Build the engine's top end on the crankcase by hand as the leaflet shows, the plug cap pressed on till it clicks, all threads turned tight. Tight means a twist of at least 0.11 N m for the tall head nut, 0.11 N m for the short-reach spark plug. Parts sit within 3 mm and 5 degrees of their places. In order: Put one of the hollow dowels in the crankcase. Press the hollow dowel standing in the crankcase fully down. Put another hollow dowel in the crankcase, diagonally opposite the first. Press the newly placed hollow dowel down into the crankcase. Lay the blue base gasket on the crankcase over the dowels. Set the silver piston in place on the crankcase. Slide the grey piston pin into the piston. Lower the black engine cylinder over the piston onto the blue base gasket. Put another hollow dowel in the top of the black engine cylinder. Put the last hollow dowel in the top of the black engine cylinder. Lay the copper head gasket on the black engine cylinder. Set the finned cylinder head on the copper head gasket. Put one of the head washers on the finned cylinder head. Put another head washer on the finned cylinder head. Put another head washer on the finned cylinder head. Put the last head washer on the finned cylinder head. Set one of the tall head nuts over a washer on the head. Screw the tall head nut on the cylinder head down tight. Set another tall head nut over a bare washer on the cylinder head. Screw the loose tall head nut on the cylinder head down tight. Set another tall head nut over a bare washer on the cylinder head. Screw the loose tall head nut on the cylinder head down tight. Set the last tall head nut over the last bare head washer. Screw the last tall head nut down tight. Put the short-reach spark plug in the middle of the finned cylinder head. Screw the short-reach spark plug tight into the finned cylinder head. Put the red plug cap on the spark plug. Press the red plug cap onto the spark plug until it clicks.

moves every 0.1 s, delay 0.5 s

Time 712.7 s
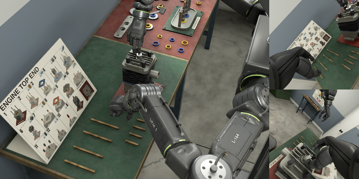C547 R509716510500600500469500405033t513516604i520562605m505562605r492533556l482533550e582669561 L495718424500600500579500439014t513480605i513442606m505464562r492466556l482467550e548675342

R501501501500502500500
R501501501500502500500
R501501501500502500500
R502501500500502500500
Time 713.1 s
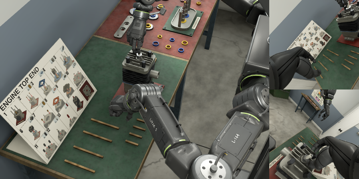C547 R509716510500600500467500406033t513516604i520562605m505562605r492533556l482533550e582669561 L495718424500600500579500439014t513480605i513442606m505464562r492466556l482467550e548675342

R502501500500502500500
R502501500500502500500
R501501500500502500500
R501501500500502500500
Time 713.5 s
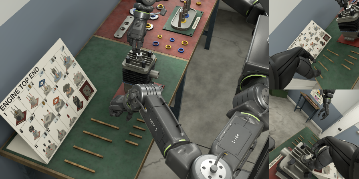C547 R509717510500600500465500406033t513516604i520562605m505562605r492533556l482533550e583669562 L495718424500600500579500439014t513480605i513442606m505464562r492466556l482467550e548675342

R501501500500502501500
R502501500500502501500
R502501501500502500500
R502500501499502500500
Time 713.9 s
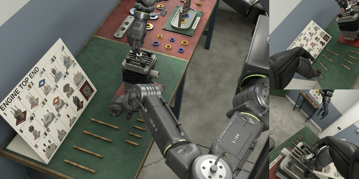C547 R509717510500600500462501407033t513516604i520562605m505562605r492533556l482533550e583669562 L495718424500600500579500439014t513480605i513442606m505464562r492466556l482467550e548675342

R501500500499502500500
R501501500500502500500
R501501500500502500500
R502501500500502500500
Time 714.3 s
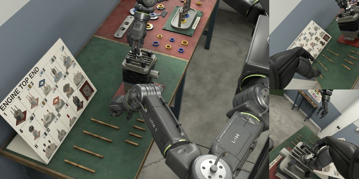C547 R509718510500600500460500408033t513516604i520562605m505562605r492533556l482533550e583669562 L495718424500600500579500439014t513480605i513442606m505464562r492466556l482467550e548675342

R502501500500502500500
R502501500500502500500
R501501501500502500500
R501501501500502501500
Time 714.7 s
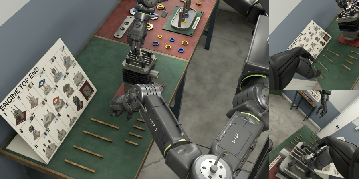C547 R509718510500600500458500409033t513516604i520562605m505562605r492533556l482533550e584669563 L495718424500600500579500439014t513480605i513442606m505464562r492466556l482467550e548675342

hold
hold
hold
hold
